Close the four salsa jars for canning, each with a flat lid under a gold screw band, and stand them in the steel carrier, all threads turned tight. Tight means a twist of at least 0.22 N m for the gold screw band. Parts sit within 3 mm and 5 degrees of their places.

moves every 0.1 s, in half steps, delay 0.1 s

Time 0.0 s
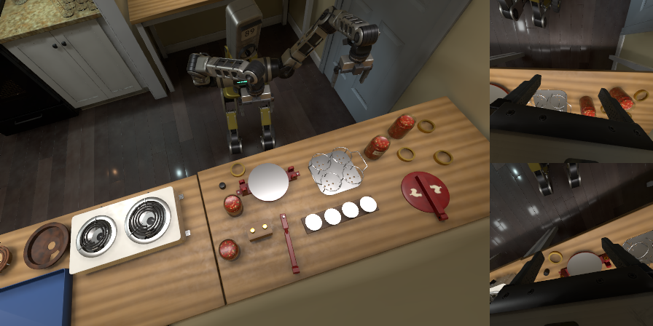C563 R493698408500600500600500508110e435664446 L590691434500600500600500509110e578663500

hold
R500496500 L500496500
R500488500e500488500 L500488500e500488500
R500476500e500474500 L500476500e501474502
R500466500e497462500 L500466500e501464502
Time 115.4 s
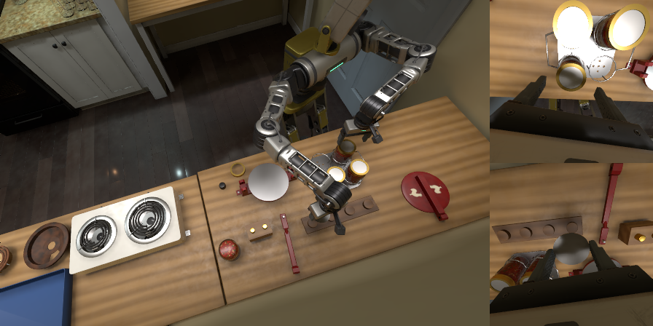C563 R549714301500600500409500460066e502661356 L590713375500600500401500490093e642658426

B500500526
R503500500 L503500500 B500500534
R503500500 B500500542
R503500500 B500500550
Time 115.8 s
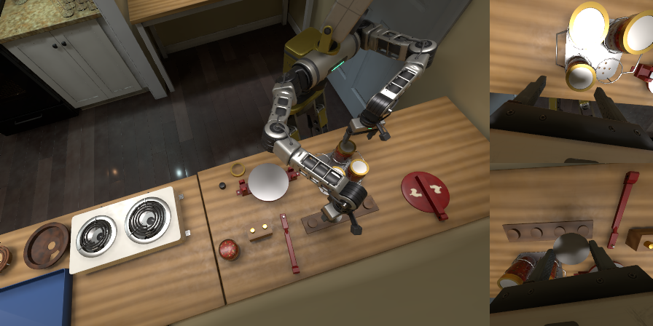C563 R564714301500600500412500452066e514661350 L598713378500600500402500481093e646658435

B500500557
L501500502 B500500563
R502500499 B500500568
B500500572
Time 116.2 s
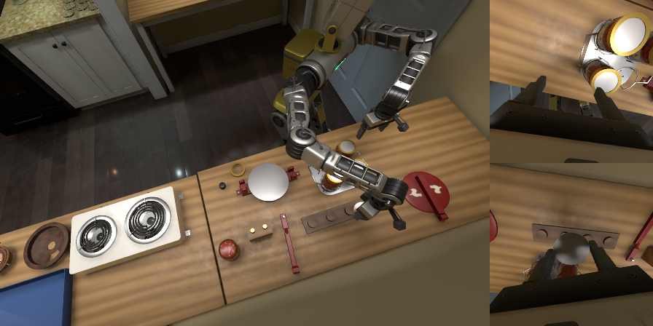C563 R594714304500600500423500437066e538661343 L614713387500600500407500463093e651658452

R501500502 B500500575
B500500578
R500498500499500498500 B500500580
B500500580
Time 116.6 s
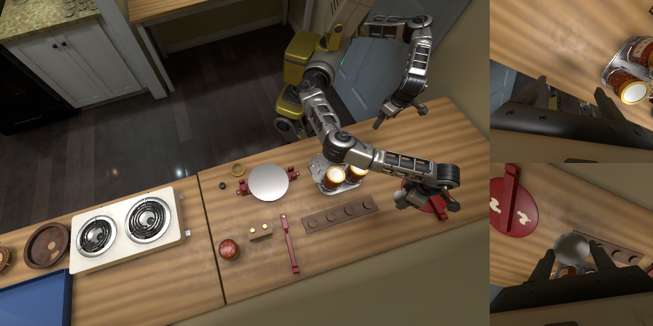C563 R633714316500600500440500420066e569661341 L632713402500600500418500442093e653658474

L500500500500498500500 B500500579
B500500577
L500500500500500500500 B500500574
B500500571
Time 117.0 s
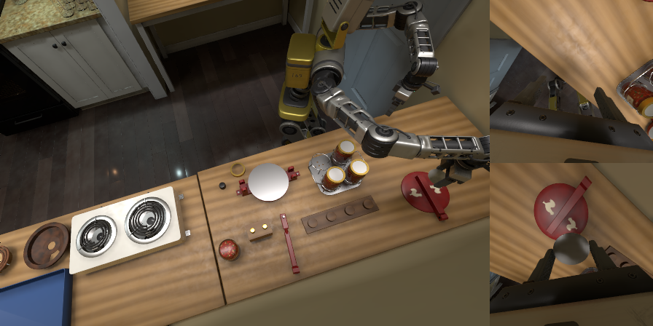C563 R667714338500600500461500408066e599661347 L646713421500600500435500424093e649658495

B500500566
B500500561
B500500555
R499500498 B500500548
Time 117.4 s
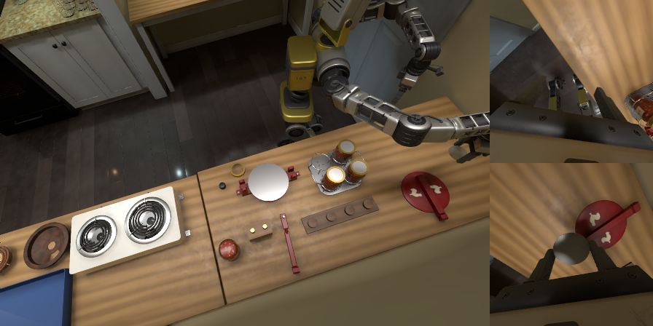C563 R691714362500600500480500402066e621661356 L654713439500600500452500412093e642658512

B500500540
B500500532
R499500498 B500500524
B500500515
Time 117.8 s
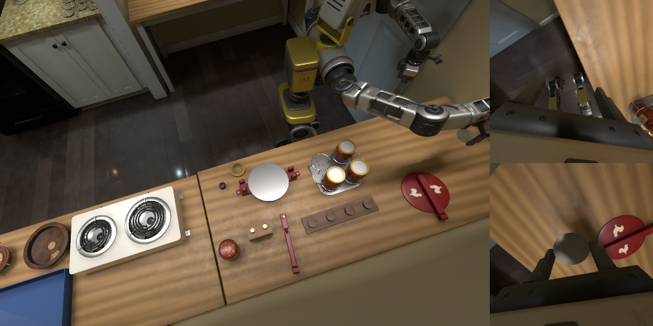C563 R703714378500600500492500400066e633661363 L656713450500600500462500407093e637658520

R498500497 L500500497 B500500506
B497500501
L499500498 B492500500
B486500500
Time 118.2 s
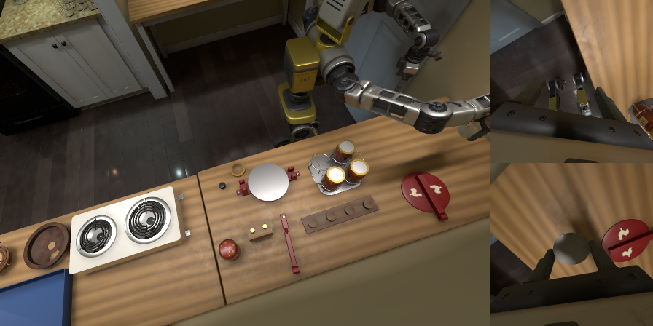C563 R704714380500600500494500400066e633661364 L657713451500600500464500407093e636658520

B480500500
B473500500
B468500500
B463500500
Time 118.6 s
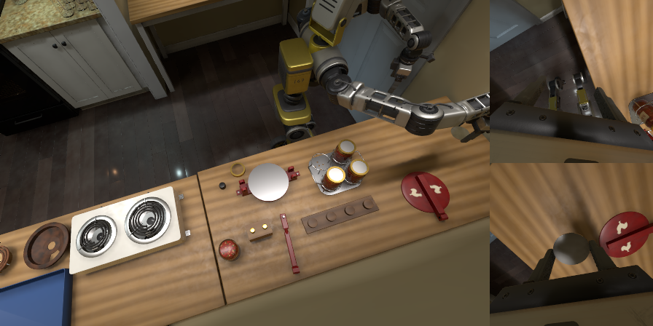C563 R693714378500600500494500400066e621661361 L646713450500600500464500407093e623658518

B458500500
B453500501
B448500501
B444500500
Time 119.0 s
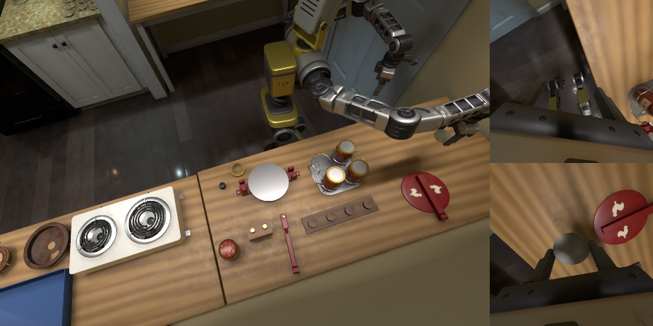C563 R674714375500600500494500400066e601661358 L627713447500600500464500407093e603658515

B441500500
B438500500
B435500500
B433500500
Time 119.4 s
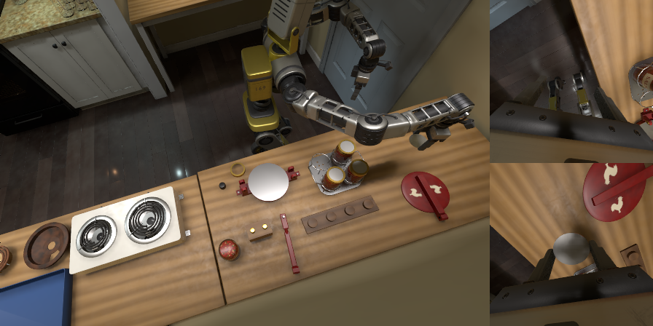C563 R651714372500600500494500400066e581661355 L604713443500600500464500407093e583658512

B431500501
B429500501
B429500500
B429500500
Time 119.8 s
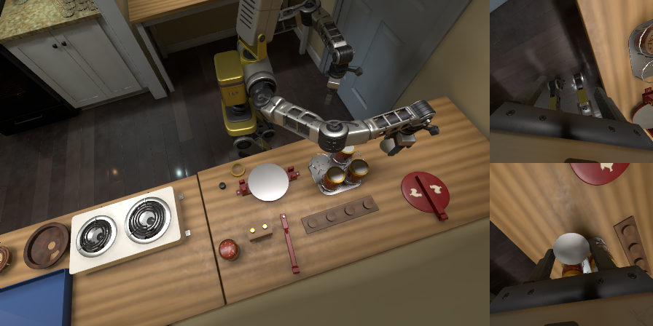C563 R617714366500600500494500400066e542661349 L569713437500600500464500407093e545658506

B429500500
B429500501
B431500501
B433500500
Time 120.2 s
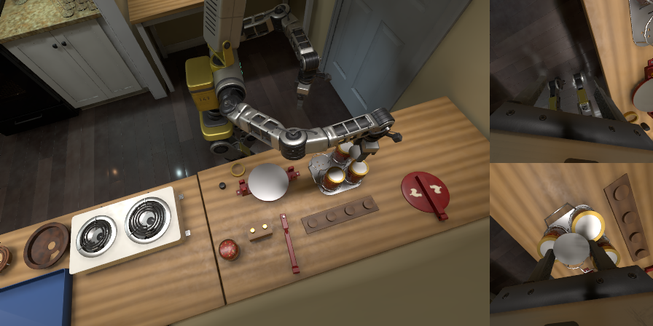C563 R585714361500600500494500400066e511661344 L538713432500600500464500407093e513658500

B435500500
B438500500
B441500500
B445500500
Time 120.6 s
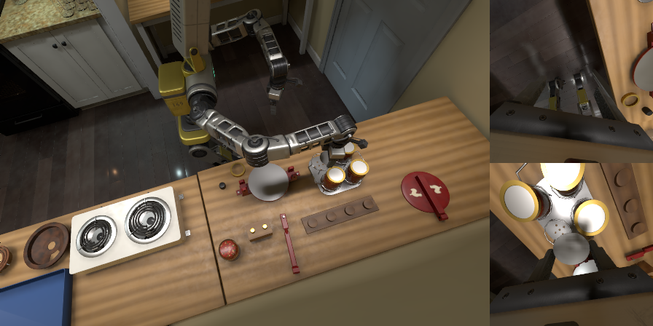C563 R557713356501600500494500400066e484661339 L510713427500600500464500407093e486658496

B449500501
B454500501
B458500500
B463500500
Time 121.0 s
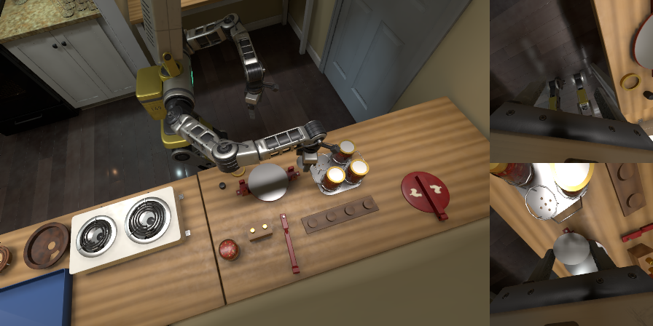C563 R535713353501600500494500400066e463661335 L488713424500600500465500406093e465658492

B469500500
B475500500
B481500500
B486500500
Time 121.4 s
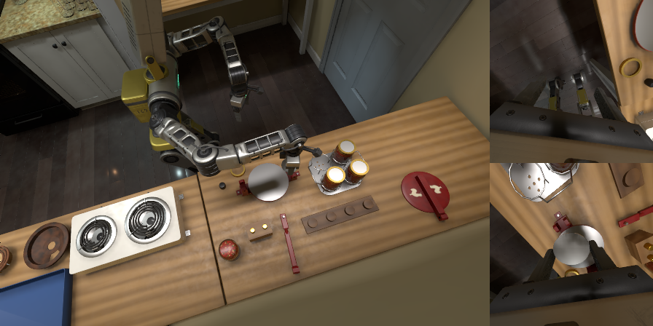C563 R523713351501600500494500400066e453661334 L476713422500600500465500406093e455658491

B492500500
B497500499
B500500494
B501500485
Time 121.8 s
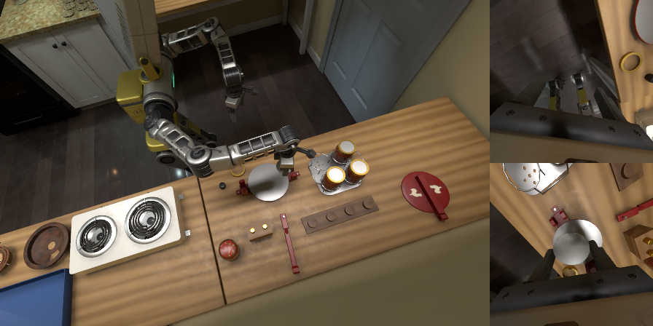C563 R519713350501600500494500400066e449661333 L472713421500600500464500407093e451658490

B500500476
L499500498500502500500 B500500467
R499500498 B500500459
R499500498 B500500452
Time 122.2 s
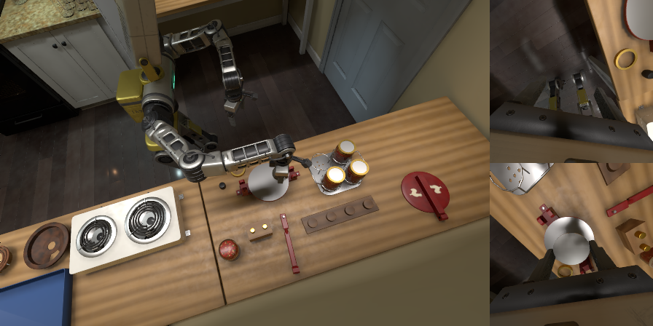C563 R512714338500600500486500401066e438661326 L470713413500600500456500410093e456658482

R499500498 L499500498 B499500446
B500500439
R499500498 B500500433
L502500499 B500500429
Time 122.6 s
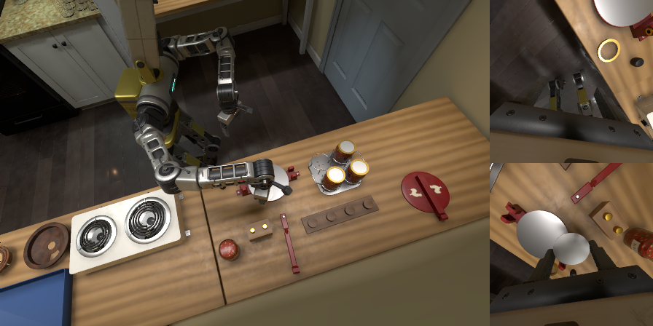C563 R495713319500600500471500404066e422661319 L465713399500600500443500418093e461658471

B500500426
R498500501500502500500 B500500423
B500500421
B500500421
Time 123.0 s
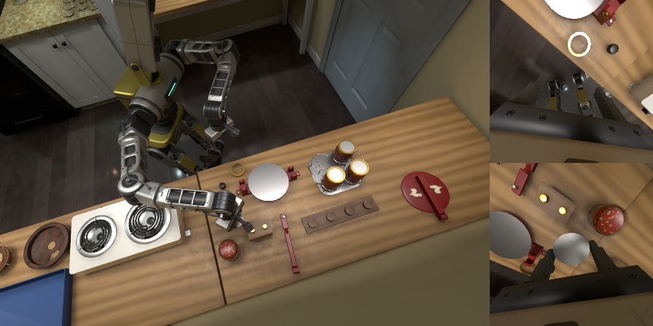C563 R460714292501600500447500415066e386661310 L453713377500600500424500436093e467658445

R499498498 B500500421
Re501492502 B500500422
R500500500 B500500424
B500500428
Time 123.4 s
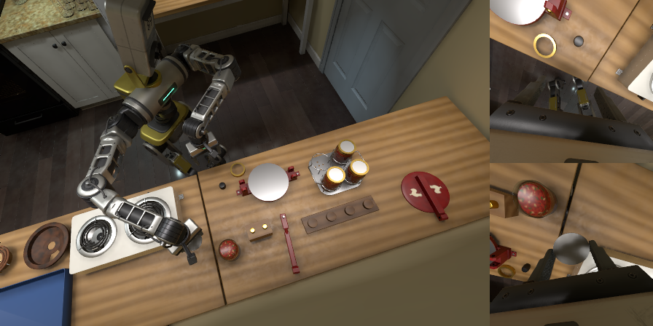C563 R427714277500600500430500429066e362661311 L438713362500600500412500453093e467658428

B500500432
B500500437
B500500443
R501500502 B500500449
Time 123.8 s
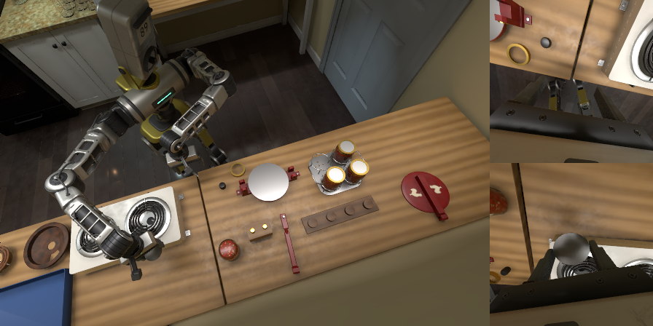C563 R388714270501600500415500447066e331660319 L418713350500600500403500476093e462658405

R503500500 B500500456
B500500464
B500500473
R503500500501498502500 B500500481
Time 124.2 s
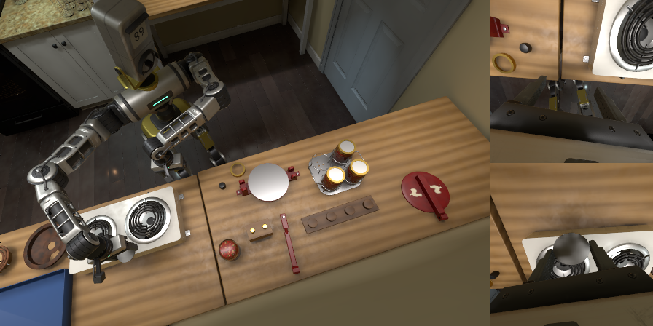C563 R366714270501600500409500459066e318660325 L407713345500600500401500488093e457658395

L501500502 B500500490
R503500500 L503500500
B502500500
B504500500
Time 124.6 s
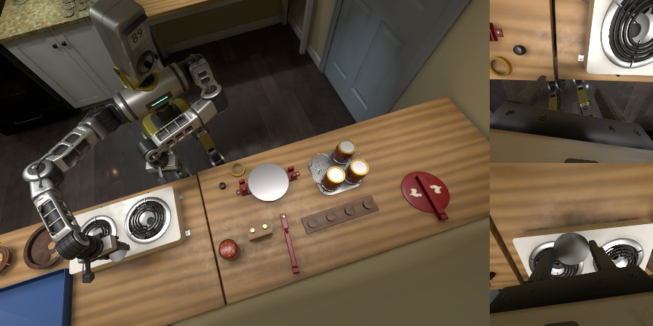C563 R362714270500600500408500460066e316660326 L404713344500600500400500491093e457658394

B506500500
L500500500 B507500500
B508500500
B509500500
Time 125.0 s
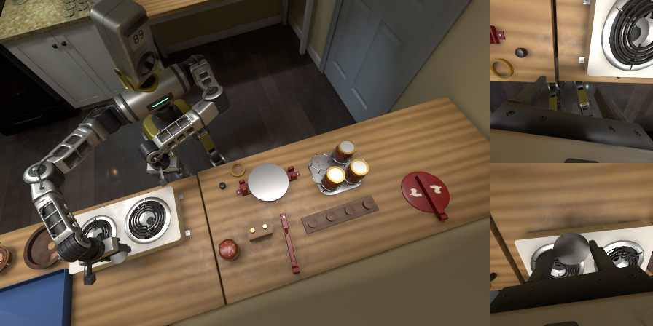C563 R364714268500600500408500460066e318660324 L406713342500600500400500491093e458658392

B510500500
B510500500
B509500500
B508500500
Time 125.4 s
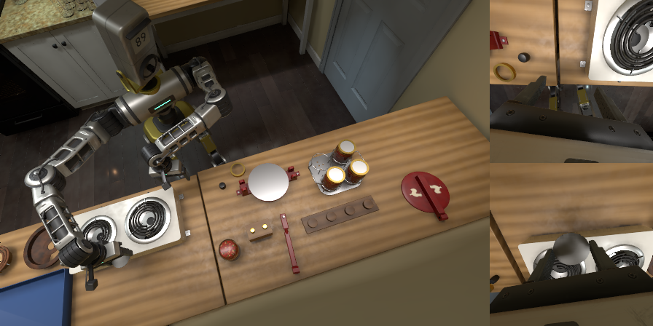C563 R367714264500600500408500460066e321660319 L409713339500600500400500491093e461658388

B506500500
B504500500
B503500500
hold
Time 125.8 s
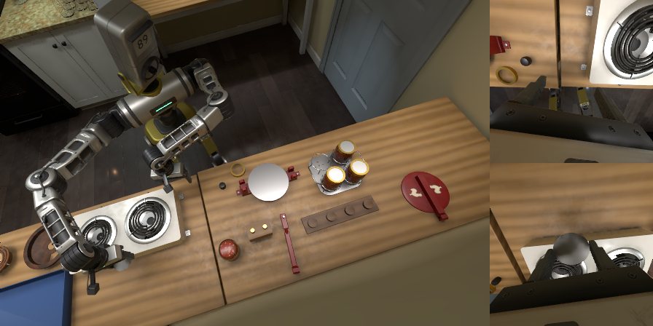C563 R368714263500600500408500460066e322660318 L410713337500600500400500491093e463658386

hold
hold
hold
hold
